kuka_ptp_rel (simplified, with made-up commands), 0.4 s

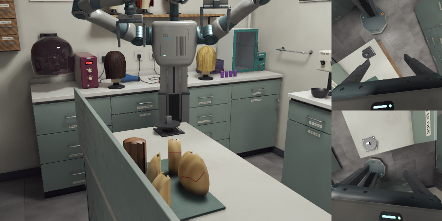R joints 126 50 -97 119 -60 97 -111, 460 -250 482, 0 0 -100, 0 -100 0, 128. L joints 136 41 -103 108 -52 97 -115, 479 208 553, 0 0 -100, 0 100 0, 128. Torso joints 844. Base. Camera 2297 -65 635, -96 0 -28, 0 100 -1

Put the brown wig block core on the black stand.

R: PTP_REL {A1 -0.03, A2 -0.05, A3 -0.02, A4 -0.06, A5 -0.02, A6 -0.01, A7 -0.02}
L: PTP_REL {A1 -0.04, A2 0.01, A3 -0.02, A4 -0.05, A5 -0.03, A6 0.01, A7 -0.06}
SET_base({forward -8.7, left 104.3, turn_left -12.58})
